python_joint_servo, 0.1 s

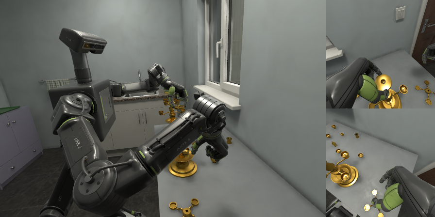R joints 53 56 -33 93 88 -91 30, 475 -280 256, -40 42 -81, 92 17 -36, 30, tips 15 16 124, 15 78 125, 7 44 74, -10 40 66, -22 39 60. L joints 85 31 -65 119 62 -83 90, 451 -12 360, -2 -45 -89, -100 5 0, 28, tips 15 -16 124, 15 -72 125, 6 -45 63, -10 -43 56, -22 -42 51. Torso joints 454. Base. Camera 321 -762 572, 6 96 -28, 99 -9 -8
right.servo_j([0.918, 0.979, -0.570, 1.627, 1.535, -1.586, 0.531])
right.gripper.move(0.030)
right.move_thumb(0.015, 0.016, 0.124)
right.move_index(0.015, 0.078, 0.125)
right.move_middle(0.007, 0.044, 0.074)
right.move_ring(-0.010, 0.040, 0.066)
right.move_little(-0.022, 0.039, 0.060)
left.servo_j([1.487, 0.540, -1.134, 2.077, 1.081, -1.454, 1.572])
left.gripper.move(0.028)
left.move_thumb(0.015, -0.016, 0.124)
left.move_index(0.015, -0.072, 0.125)
left.move_middle(0.006, -0.045, 0.063)
left.move_ring(-0.010, -0.043, 0.056)
left.move_little(-0.022, -0.042, 0.051)
torso.move(0.454)
base.move(0.000, 0.000, 0.000)

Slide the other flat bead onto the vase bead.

right.servo_j([0.917, 0.980, -0.570, 1.626, 1.536, -1.586, 0.530])
right.move_index(0.015, 0.079, 0.126)
right.move_middle(0.007, 0.044, 0.075)
right.move_ring(-0.010, 0.040, 0.065)
right.move_little(-0.021, 0.039, 0.059)
left.servo_j([1.483, 0.535, -1.142, 2.073, 1.077, -1.462, 1.580])
left.gripper.move(0.013)
left.move_thumb(0.016, -0.032, 0.122)
left.move_index(0.017, -0.057, 0.122)
left.move_ring(-0.011, -0.043, 0.056)
